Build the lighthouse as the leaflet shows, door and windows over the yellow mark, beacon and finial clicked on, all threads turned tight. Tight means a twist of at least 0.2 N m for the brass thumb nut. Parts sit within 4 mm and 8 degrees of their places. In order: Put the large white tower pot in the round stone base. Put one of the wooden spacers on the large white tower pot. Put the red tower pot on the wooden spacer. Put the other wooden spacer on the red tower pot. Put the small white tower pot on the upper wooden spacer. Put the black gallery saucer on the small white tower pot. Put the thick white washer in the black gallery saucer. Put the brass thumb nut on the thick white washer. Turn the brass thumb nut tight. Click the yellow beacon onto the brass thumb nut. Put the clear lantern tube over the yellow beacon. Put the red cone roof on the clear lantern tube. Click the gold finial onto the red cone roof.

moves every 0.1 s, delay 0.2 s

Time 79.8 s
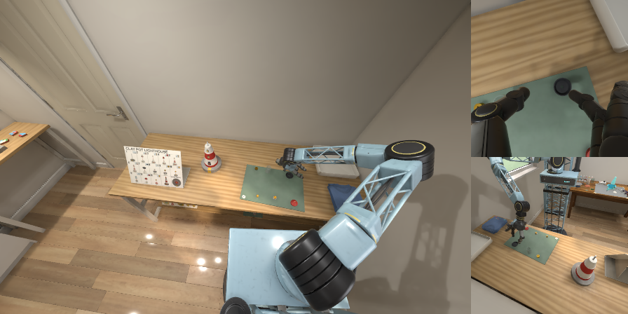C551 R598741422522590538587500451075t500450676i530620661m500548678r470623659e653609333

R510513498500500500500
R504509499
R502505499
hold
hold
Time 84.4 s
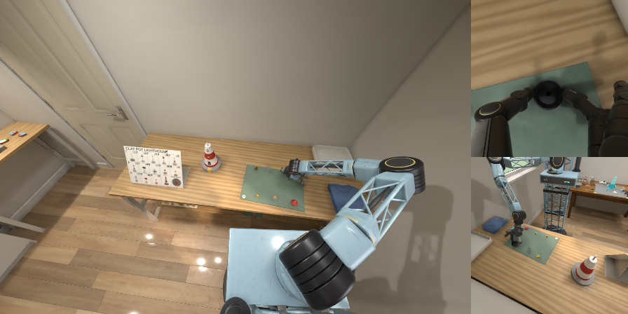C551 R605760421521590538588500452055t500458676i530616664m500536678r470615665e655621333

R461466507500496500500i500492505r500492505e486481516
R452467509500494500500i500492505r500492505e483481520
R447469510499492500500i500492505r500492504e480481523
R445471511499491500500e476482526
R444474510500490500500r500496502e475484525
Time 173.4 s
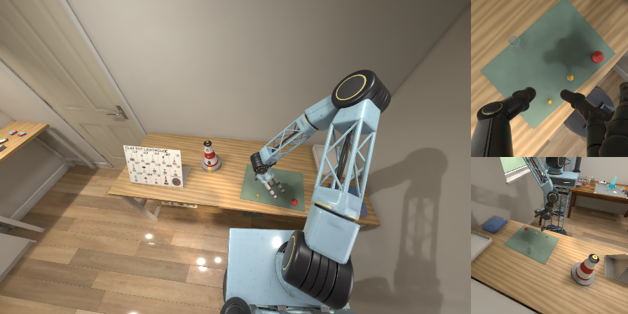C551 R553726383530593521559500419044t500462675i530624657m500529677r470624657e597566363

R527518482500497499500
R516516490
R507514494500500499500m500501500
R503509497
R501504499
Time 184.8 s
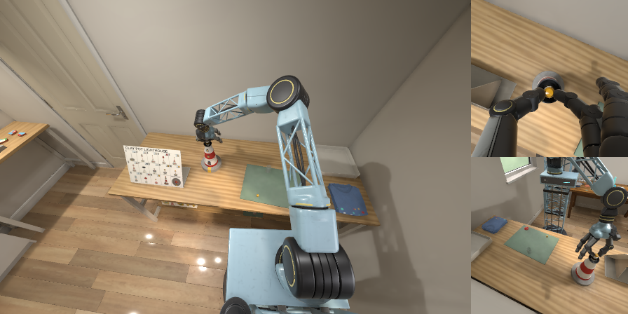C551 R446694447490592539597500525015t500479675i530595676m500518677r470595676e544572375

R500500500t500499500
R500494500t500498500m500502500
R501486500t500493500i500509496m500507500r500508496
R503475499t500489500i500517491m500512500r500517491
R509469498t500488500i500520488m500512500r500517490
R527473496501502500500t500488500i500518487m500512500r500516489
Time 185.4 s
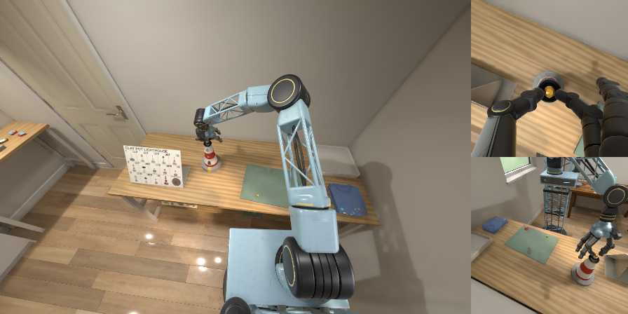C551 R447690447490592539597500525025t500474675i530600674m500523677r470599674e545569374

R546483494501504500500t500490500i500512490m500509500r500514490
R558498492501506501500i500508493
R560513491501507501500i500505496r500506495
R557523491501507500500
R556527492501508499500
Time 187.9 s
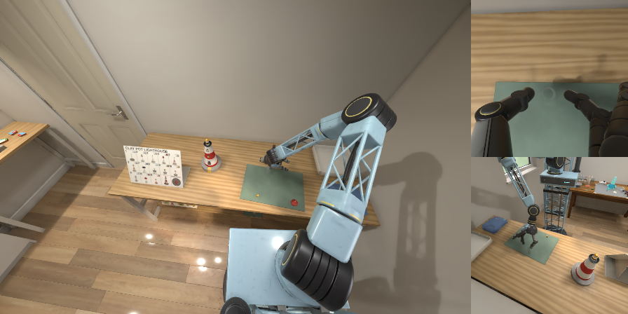C551 R563737432511587548597500477056t500459676i530624657m500538678r470624658e611582363

hold
hold
R499509499
R499519498
R499528499
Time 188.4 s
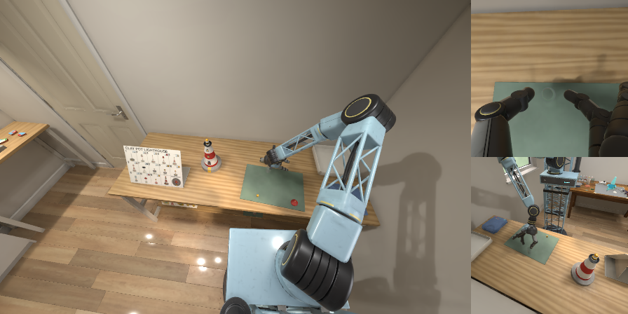C551 R563739432511587548597500477056t500459676i530624657m500538678r470624658e611583364

R500531499
R500526499
R500517499
R500509500
R500505500
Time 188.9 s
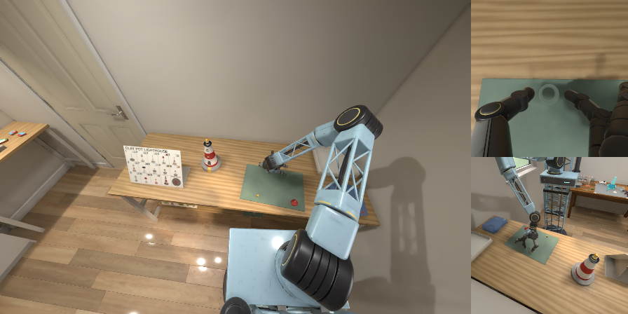C551 R563753431511587548597500477056t500459676i530624657m500538678r470624658e612596368

hold
hold
hold
Rt500503500m500497500
Rt500505500m500496500
hold
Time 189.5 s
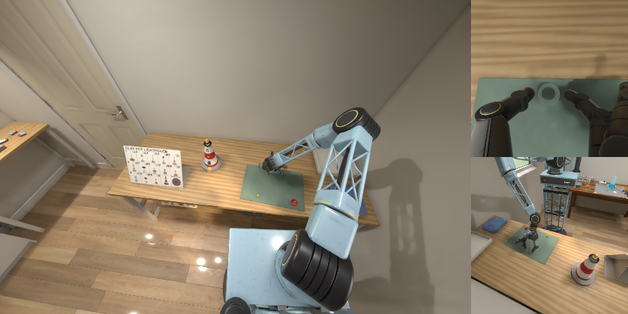C551 R563754431511587548597500477055t500459676i530624657m500538678r470624658e612597368

Rt500505500m500496500
Rt500505500m500496500
Rt500505500m500496500
Rt500505500m500496500
Rt500504500m500496500
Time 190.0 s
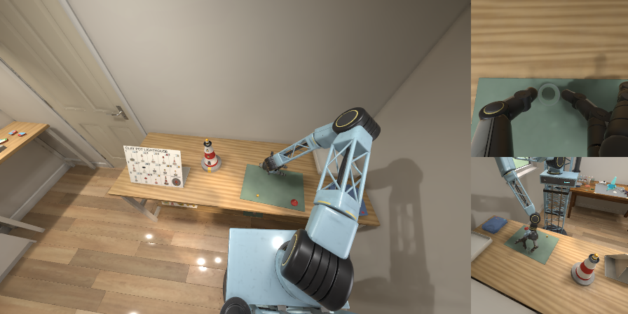C551 R563754431511587548597500477042t500467676i530624657m500532677r470624658e612597368

Rt500504500
Rt500501500m500499500
Rt500503499i500498502m500495499r500499500
Rt500506498i500493506m500490497r500495504
R500499500t500507498i500493506m500489497r500492507
R500491500t500508498i500492506m500489497r500493505e502493497
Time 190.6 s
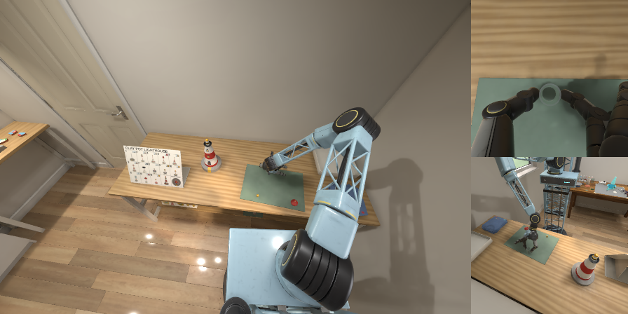C551 R563754431511587548597500477036t500470676i530622659m500529678r470619662e612597368

R499480500i500492506r500494504e500484495
R500468500t500507498i500492506r500495504
R499459501i500492505r500492505
R491452502500499500500i500492505
R480449504500498500500i500493504r500496502
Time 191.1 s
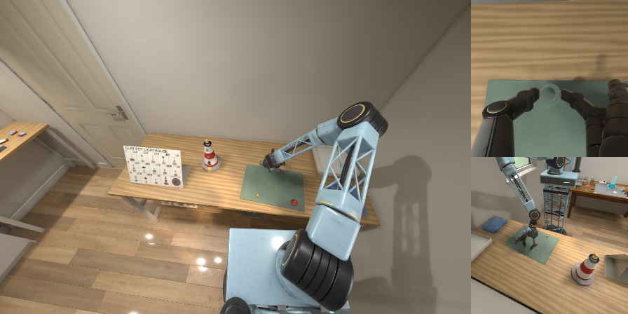C551 R562741431511587548597500477035t500470675i530610669m500528677r470609670e611585365

R465455506500496500500i500493504r500496502e472461496
R453465507499494499500i500494503r500496502e468471502
R448472509499492499500i500495502r500495502e465478505
R446474510500491500500i500496502r500496502
R446474509500491501500i500496502r500496502
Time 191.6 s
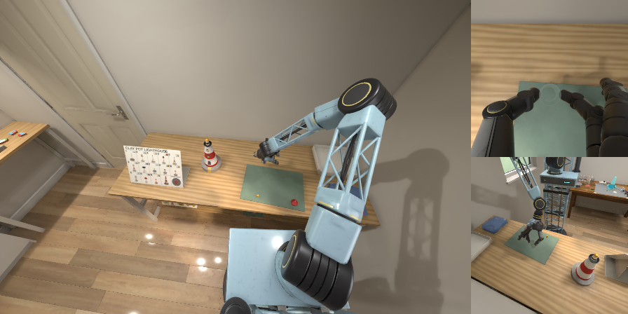C551 R543720434508587549599500486035t500470675i530599674m500528677r470600674e597567363

R446474508500491500500r500496502
R446475508500491500500e468485501
R445474509500491500500e470487501
R447474509500491501500e471488500
R446474509500491501500e471489500
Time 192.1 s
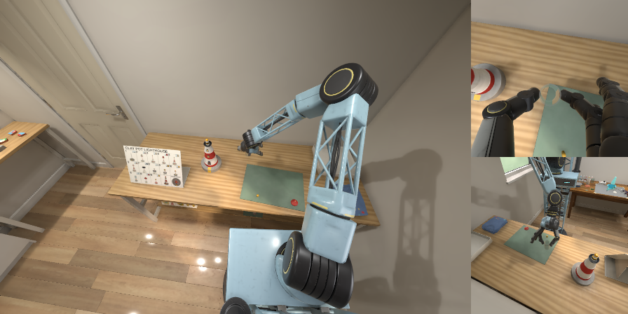C551 R514706438499587550600500502035t500470675i530596676m500528677r470596676e579558364

R446475508500491500500e473492500
R446474509500491500500e474494500
R447474509500491501500e477497501
R446474508500491501500e479499502
R447475508500491500500e479502504
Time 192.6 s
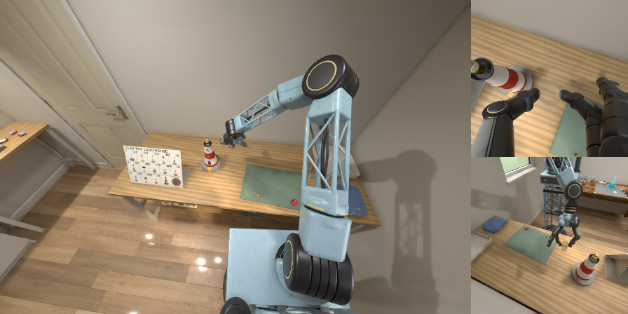C551 R484692442490587549598500519035t500470675i530595676m500528677r470595676e564554364

R447475508500491500500e480505505
R450476508500493501500
R455479508500495501500
R463484506501497501500
R471491505501498500500
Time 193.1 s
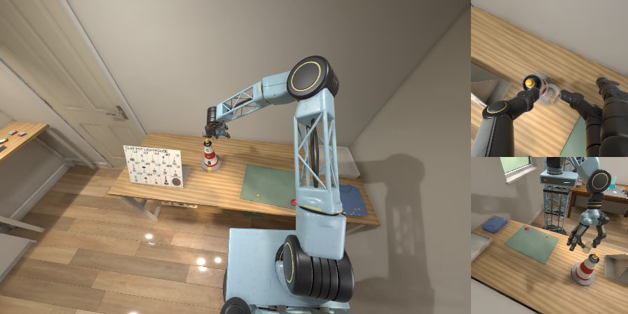C551 R456679446484587546595500532035t500470675i530595676m500528677r470595676e553556367

R481498503
R489504501
R495506501
R499505500
hold
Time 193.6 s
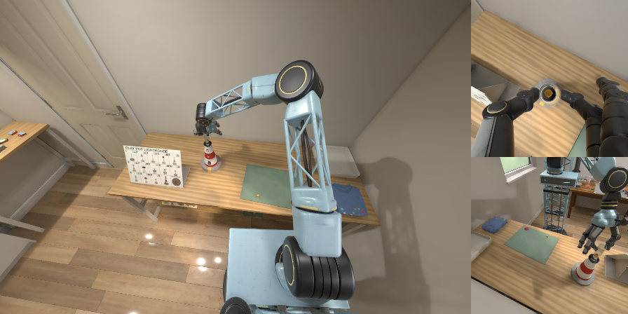C551 R446678448483587547594500534035t500470675i530595676m500528677r470595676e547559368

hold
hold
R500500500
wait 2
R500509500
R500518500
R500525500
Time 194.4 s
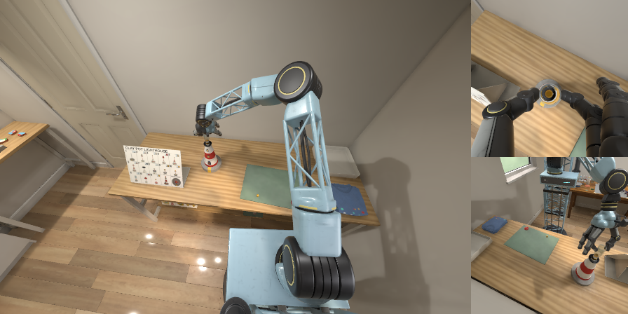C551 R446679448483587547594500534035t500470675i530595676m500528677r470595676e547560369

R500525500
R501521499
R501514500
R500507499
hold
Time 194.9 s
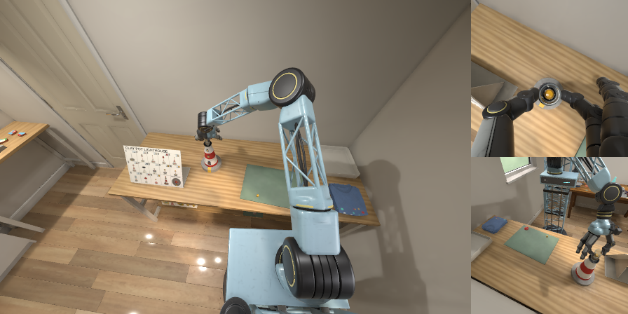C551 R446691448483587547594500534035t500470675i530595676m500528677r470595676e544566372

hold
hold
R501501500
R500503500
R500505500
R500505500
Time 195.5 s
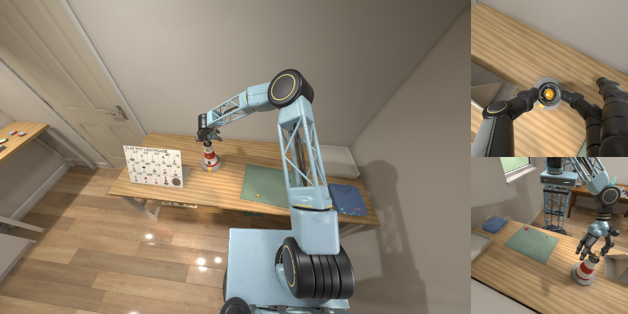C551 R446693448483587547594500534035t500470675i530595676m500528677r470595676e543567373

R500500500
R501499500
hold
hold
R500500500
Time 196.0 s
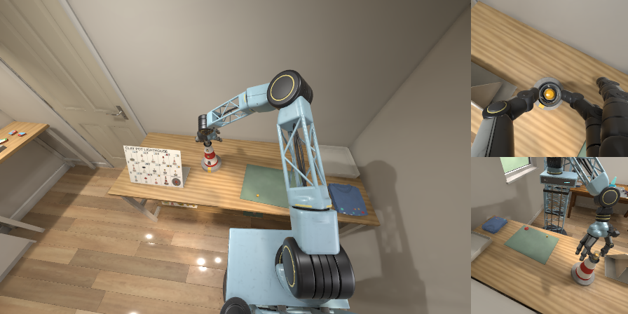C551 R446693448483587547594500534035t500470675i530595676m500528677r470595676e543567373

hold
Ri500499500m500490498r500499500
Rt500503499m500496499
Rt500499500i500501500m500499500r500501500
Ri500501500m500501500r500501500
Rt500499500
R500495500t500499500m500501500
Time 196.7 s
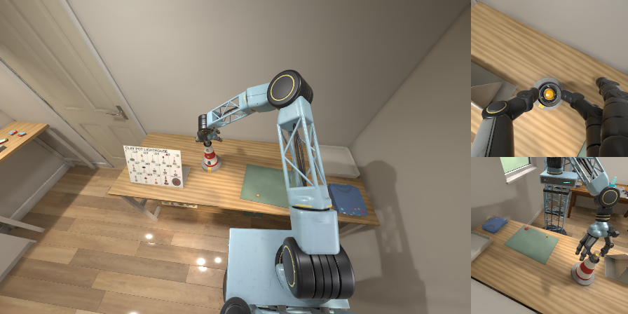C551 R446693448483587547594500534037t500469675i530596676m500529677r470596676e543567373

R501488500t500498500m500502500
R502479499t500493500i500505497m500506500r500505497
R503474498t500490500i500516491m500509500r500516491
R513471493t500489500i500520488m500511500r500522487
R527471485499502500500t500492500i500516489m500507500r500518488
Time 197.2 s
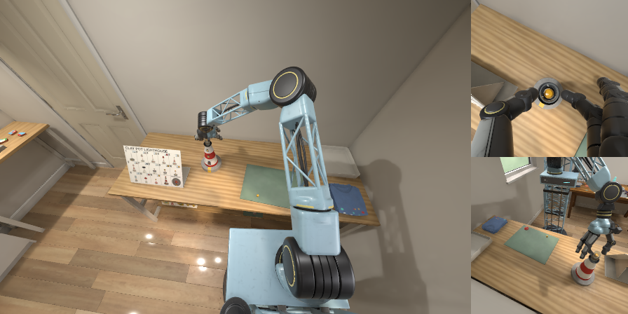C551 R447686447483587547594500534049t500463676i530602673m500536678r470602673e545562370

R541480477499505500500i500513490r500512491
R549495472499507500500i500510492r500505496
R551509471499508499500
R551515472498510499500r500505496
R551519472498511499500e518488488
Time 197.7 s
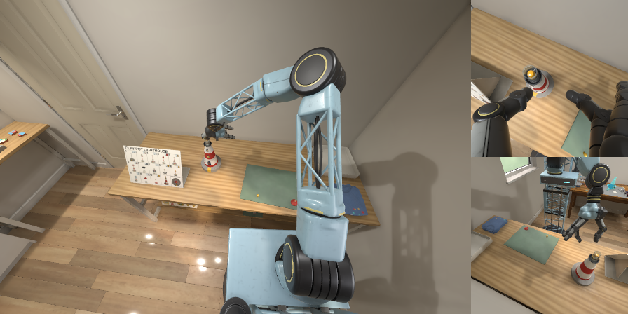C551 R468679436487587548597500525063t500456676i530623658m500542678r470621660e557546359

R550521471498510500500i500501499e518492491
R550523472498510499500e517494493
R550522472498511499500r500502498e517496495
R549522472499511499500e519499496
R550522472499510499500r500503497e521501497
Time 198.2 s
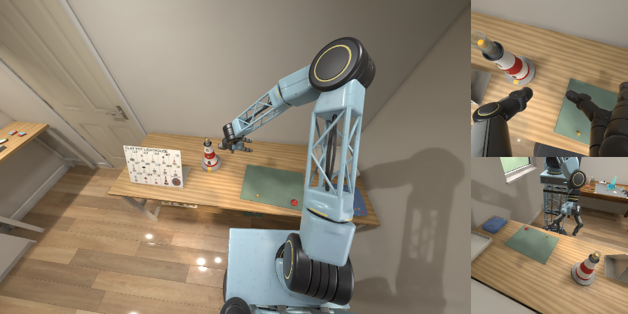C551 R496690421497588547600501506063t500456676i530625657m500542678r470623659e567542355

R550523472498510500500e523504498
R549522472498511500500e525506499
R549522472498511499500e527508499
R549522472499510499500
R549522472499510500500
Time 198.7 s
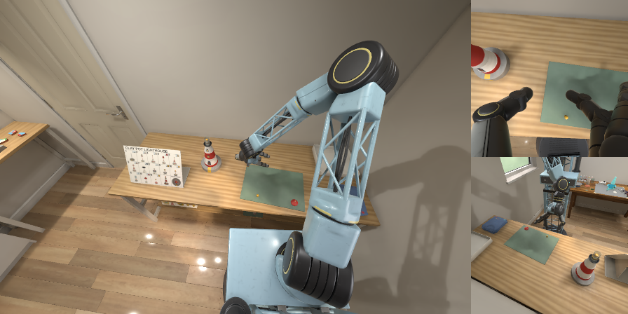C551 R523702406506589545599500486063t500456676i530625657m500542678r470622659e580544353

R549522472499511500500
R549522472498511500500
R549522472498510500500e538517496
R549522472499510500500
R549522472499510500500
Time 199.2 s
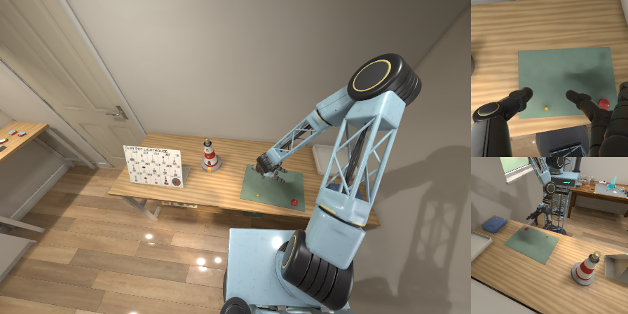C551 R550714391514590541594501467063t500456676i530625657m500542678r470622659e599552352

R549523472499511500500
R549522472499511500500
R549523472499510500500e540522485
R549523473499509500500e541523482
R546523474499508500500e538523481
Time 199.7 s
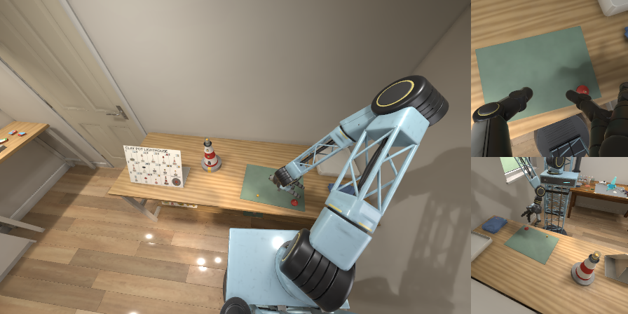C551 R577727377520591536586501450063t500456676i530625657m500542678r470622659e620563346

R542523475499506500500e535522481
R534521480500504500500e529521483
R527518485500503499500e523518487
R517516490
R509514495
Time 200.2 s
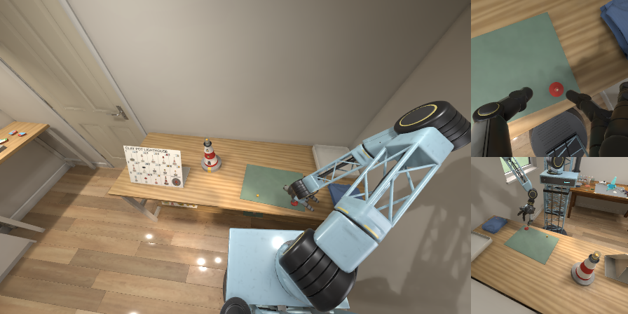C551 R598738365524591533581500441063t500456676i530625657m500542678r470622659e638574337

R504510497
R502506498
hold
hold
hold
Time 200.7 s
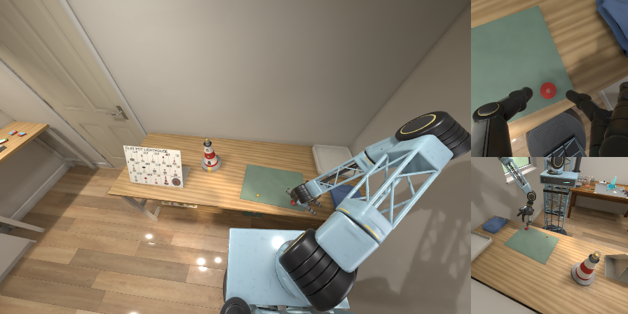C551 R601743363524591533581500441063t500456676i530625657m500542678r470622659e642579336

R500510500
R500520499
R501529499
R501532499
R499526499
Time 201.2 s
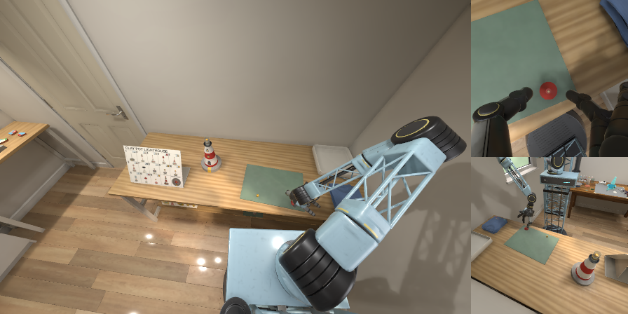C551 R601751363524591533581500441063t500456676i530625657m500542678r470622659e644588338

R499517500
R500510500
R500505500
R500502499
hold
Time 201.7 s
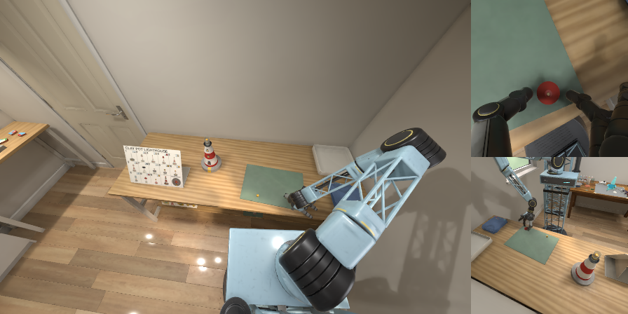C551 R601760363524591533581500441063t500456676i530625657m500542678r470622659e645598340

hold
hold
R499501500
R499503500
R500504500
R500504500
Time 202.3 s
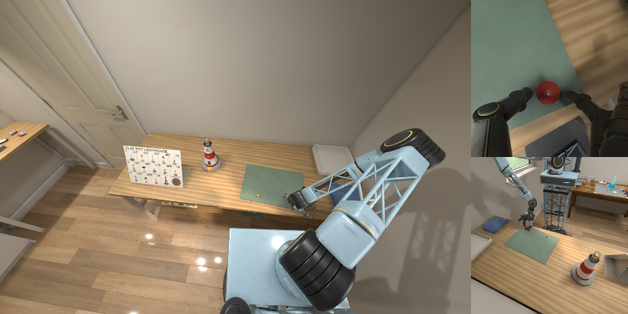C551 R601760363524591533581500441063t500456676i530625657m500542678r470622659e645599341

R500504500
R500504500
R500500500
Rt500498501
hold
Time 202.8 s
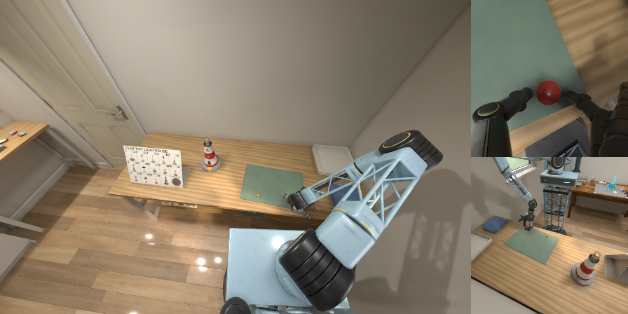C551 R601762363524591533581500441063t500456675i530625657m500542678r470622659e646601341

hold
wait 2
Rt500503500m500498500r500502498
R500500501500499500500t500505500m500495501
Rt500505500
Rt500505500m500495500r500503497
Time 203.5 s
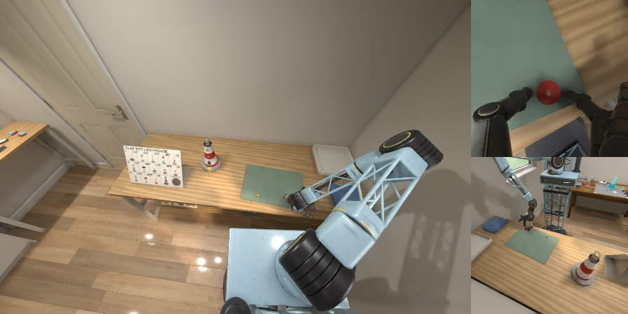C551 R601762363524591533581500441062t500456676i530625657m500541678r470622660e646600341

Rt500505500m500494500
Rt500505500m500494500
Rt500505500m500495500
Rt500506500m500495500
Rt500506500m500495500
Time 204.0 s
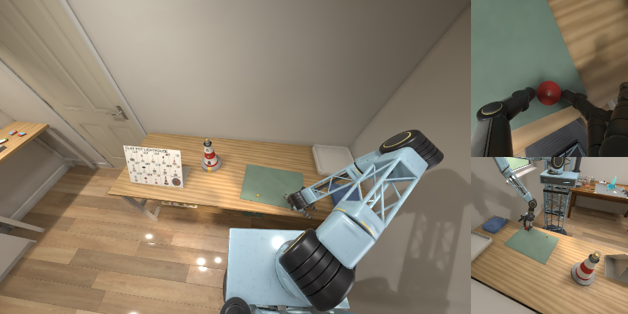C551 R601762363524591533581500441049t500461676i530625657m500534678r470621660e646600340

Rt500502499m500496499
Rt500505498i500496504m500491497r500501499
Rt500509497i500493506m500485495r500497502
R500499500t500511498i500493506r500494505
R499491500t500511498i500492506m500486496r500493505
R497481502i500492506r500495503
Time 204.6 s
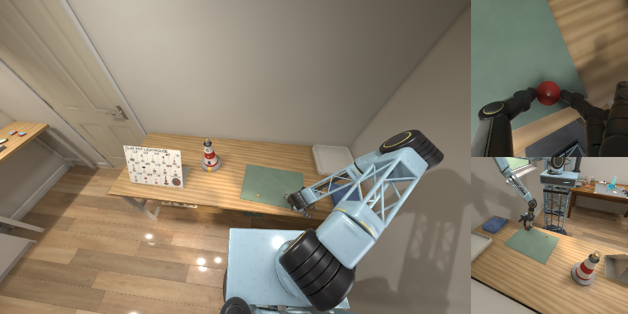C551 R601761363524591533581500441042t500464676i530619662m500530678r470615665e646600340

R488474506i500492506r500496503
R479470512499499500500i500492505r500493504
R467469519499497500500i500492505
R458469523500495500500i500493504r500497502
R453470525500493500500i500493504r500495502
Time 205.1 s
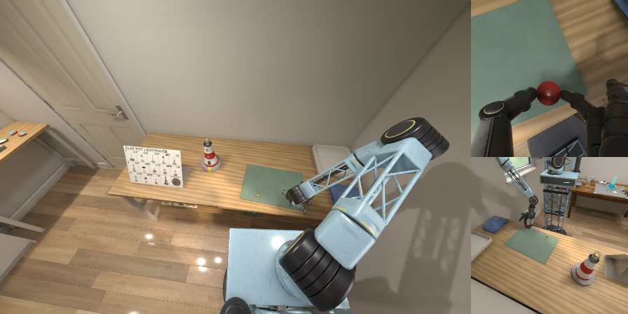C551 R592748368523592533582500443042t500465676i530607670m500530678r470605672e637586345

R452472527500491500500e460473521
R451475528500489500500i500495502r500497502e460475519
R451476527500489500500r500495502e459476517
R450476527500489500500i500497501r500496502e459476514
R449476527500489501500i500496501r500498501
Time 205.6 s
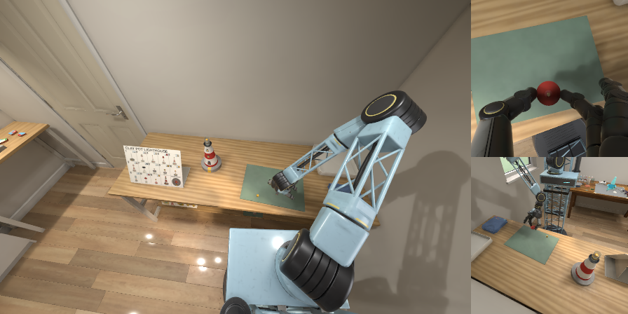C551 R566733382517591537591500458042t500465676i530598675m500530678r470600674e615571356

R450477528500489501500r500498501
R451477528500489500500
R450477527500490500500
R450477528500490501500e464481502
R450477528500489501500e467483501
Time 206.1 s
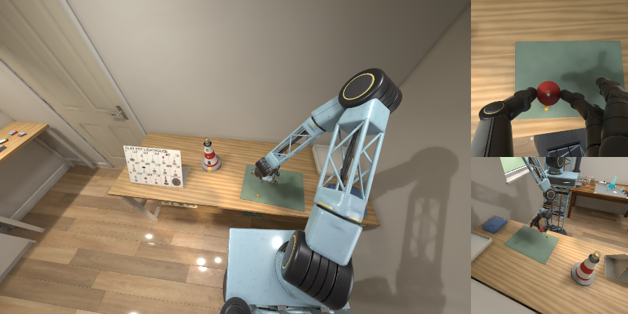C551 R541722395510591539597500475042t500465676i530594676m500530678r470596676e596561360

R451476527500489500500e466484500
R450476527500489500500
R450477527500489501500
R451477528500489501500
R451477528500489501500e475495501
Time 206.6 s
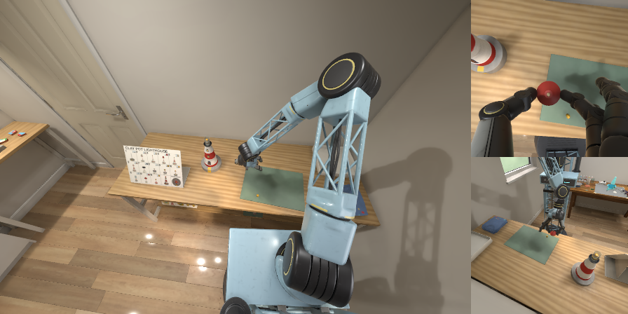C551 R511708411501592540600500497042t500465676i530594676m500530678r470595676e573550360

R450477528500489500500e479499502
R450477528500489500500e481502504
R450477527501489501500e483504505
R450476527501489501500e485508508
R450477527500490501500
